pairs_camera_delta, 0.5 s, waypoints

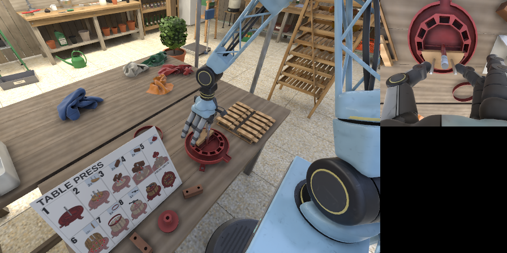R 64 5 846, -3 73 68, -69 48 -55, 56, tips 0 -42 175, 30 105 172, 0 38 178, -30 105 172. Camera 744, 2 -72 -70

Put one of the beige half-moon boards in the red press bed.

position x=+4 y=+7 z=+1 rotation rx=+0.0 ry=-0.3 rz=-0.4 grip=-15 thumb thumb_x=+0 thumb_y=+4 thumb_z=-1 index index_x=+0 index_y=+0 index_z=+0 middle middle_x=+0 middle_y=-7 middle_z=-1 ring ring_x=+0 ring_y=+0 ring_z=+0
